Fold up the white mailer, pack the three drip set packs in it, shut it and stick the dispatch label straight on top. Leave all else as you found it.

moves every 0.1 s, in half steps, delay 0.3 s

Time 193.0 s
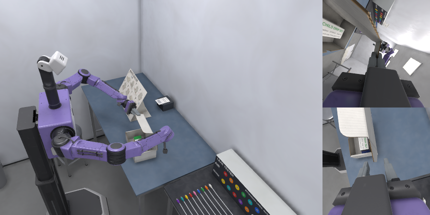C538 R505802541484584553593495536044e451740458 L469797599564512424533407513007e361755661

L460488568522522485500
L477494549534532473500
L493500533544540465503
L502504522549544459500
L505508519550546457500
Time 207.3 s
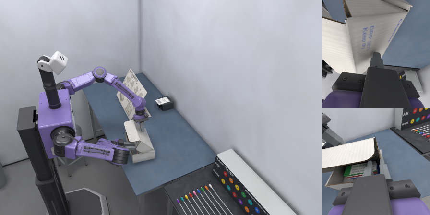C538 R462822549589534531533499406020e452760473 L477819582513593465593500536000e400733633

R464452531414446515496
R469452532413446516496e490384526
R476454537415444512497e487402523
R485460545418440506497
R496466557423434500500 L499502498
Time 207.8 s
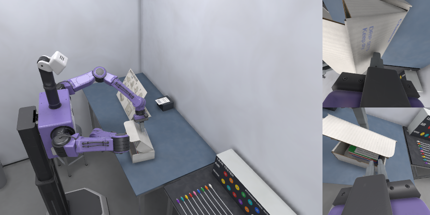C538 R450815553575558533561459432010e454743478 L477819582513593465593500536000e400733633

R507474566428430496497e487460536 L496506498
R514484568433428492500 L492510496
R517494566438430493500 L489512496
R511510555449440494500 L488514494
R502532534466460496500 L488516494
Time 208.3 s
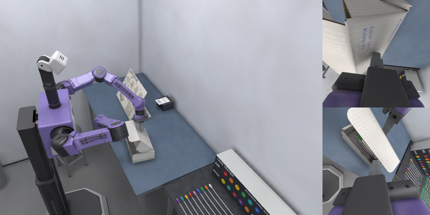C538 R448808562562574525578439488000e451728484 L477819582514593465593500536000e400733633

R494542515e500524528 L489514496
R492536503e502524516
hold
hold
hold
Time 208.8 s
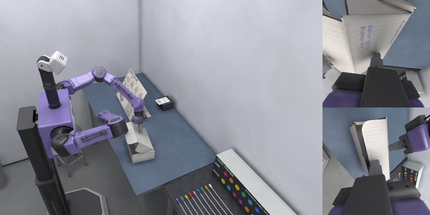C538 R449811571557579522574439528000e450727491 L475821581514593465593500536000e399733633

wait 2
R493512501500506500500 L492504493500506500500
R486522501500512500500 L486506488500512500500
R487534503 L486506488500512500500
R494538502 L488504492
R504542505500504500500 L492506496
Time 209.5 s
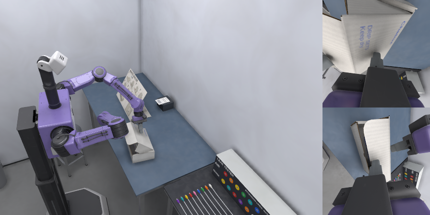C538 R448813570557579522574439528000e450730492 L474821581513593465593500536000e399733633

R511546504e503532510 L495506497500502500500
R517544505e503532508 L495508497
R519538505e502528506 L495508497
R523534507e502526503 L495508497
R526528507e503522500 L495508497
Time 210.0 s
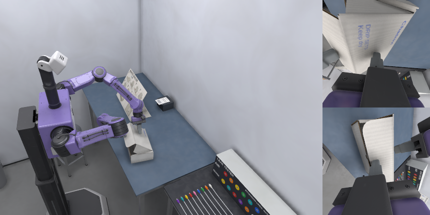C538 R448820571558579519575439524000e449733497 L472822580512593464595500531000e399733633

R527526509 L495508497
R527522509 L495510497
R527520509 L493512498
R525518508 L492514496
R522518508 L492516496
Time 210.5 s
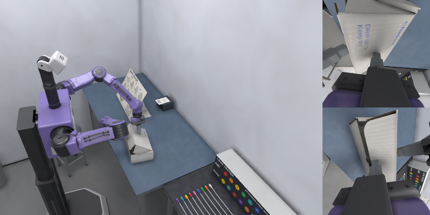C538 R451827572558579519575439524000e450738498 L472823579512593465595500531000e399733634

R517516505 L492518496
R508514504 L491520495
R501512502 L491520495
R494510499 L491524495
R488508497 L491526495
